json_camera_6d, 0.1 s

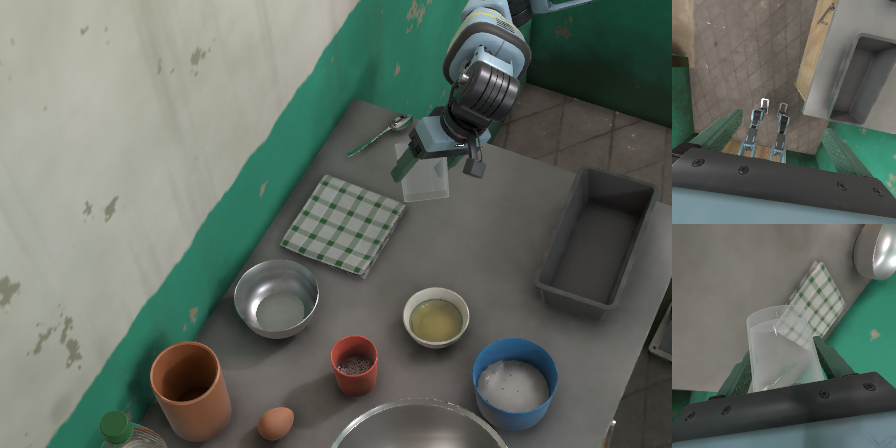R 133 -84 1769, -41 51 75, -83 12 -54, 76. L 605 -85 1507, 8 58 81, -88 -34 33, 110. Camera 1501, -8 -58 -81
{"right": {"position": [0.133, -0.084, 1.769], "rotation": [0.367, 0.849, -0.380, -0.834, 0.119, -0.538], "gripper": 0.076}, "left": {"position": [0.605, -0.085, 1.507], "rotation": [-0.463, 0.742, -0.484, -0.883, -0.338, 0.326], "gripper": 0.110}}

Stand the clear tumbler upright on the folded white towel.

{"right": {"position": [0.118, -0.081, 1.767], "rotation": [0.448, 0.856, -0.259, -0.755, 0.208, -0.621], "gripper": 0.066}, "left": {"position": [0.606, -0.085, 1.507], "rotation": [-0.463, 0.742, -0.484, -0.883, -0.338, 0.326], "gripper": 0.110}}
